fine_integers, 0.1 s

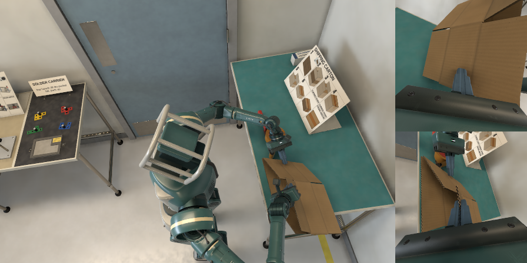R 470 -70 232, 49 61 -62, 79 -1 61, 3. L 512 97 128, 17 -74 -65, -97 -23 0, 0. Base. Camera 144 -478 1468, -3 53 -85, 99 -13 -11
47015,-6963,23206,17595,22146,13638,263,51150,9682,12818,19314,-15334,8829,0,0,0,0

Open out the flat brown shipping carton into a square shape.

47496,-5006,27941,18708,22664,13418,0,49137,10015,14382,18952,-15153,9074,0,-3,0,0
